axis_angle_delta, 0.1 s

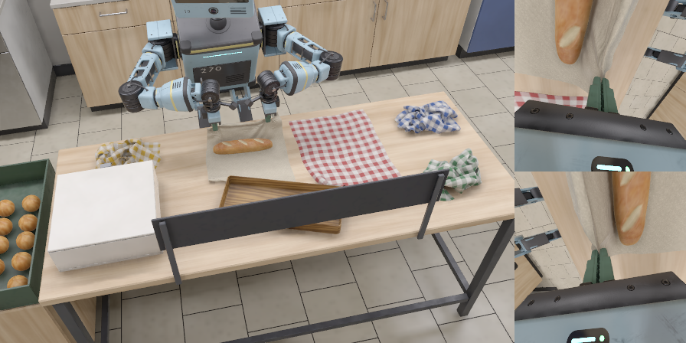R 436 -84 92, -17 1 -99, 99 -1 -17, 2. L 446 137 103, -17 1 -98, -98 1 17, 2. Base. Camera 1980 -170 1386, -69 11 -71, 20 98 -3

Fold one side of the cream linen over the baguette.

right position: 1.8 0.0 0.4; rotation: -0.06 1.00 0.00 2.5; gripper: 0.0
left position: 1.8 0.0 0.5; rotation: -0.06 1.00 0.00 2.5; gripper: 0.0
base: 0.0 0.0 0.0
